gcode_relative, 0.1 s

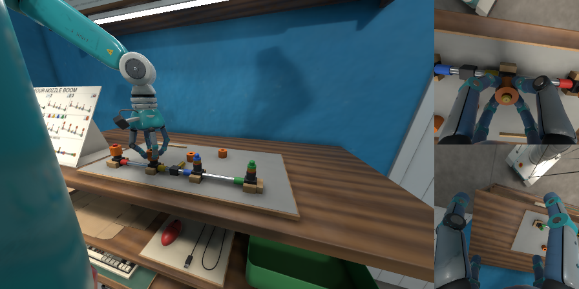R 418 -21 360, 0 0 -100, 0 100 0, 126, tips 0 -73 123, 72 0 123, 0 72 123, -72 0 123. L 268 478 74, 0 1 -100, -99 13 0, 24, tips 0 19 122, 18 0 123, 0 -19 122, -19 0 122. Base. Head 47 19. Camera 140 68 234, 64 69 -33, 73 -68 0

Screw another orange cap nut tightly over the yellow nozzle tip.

T2 G91 G1 X0.5 Y-0.2 Z0.9 A0.0 B0.0 C0.5 S9.1
T2 M100 (thumb) 0.0 7.0 4.2
T2 M100 (index) 9.8 0.0 7.8
T2 M100 (middle) 0.0 -9.5 7.4
T2 M100 (ring) -9.5 0.0 7.0
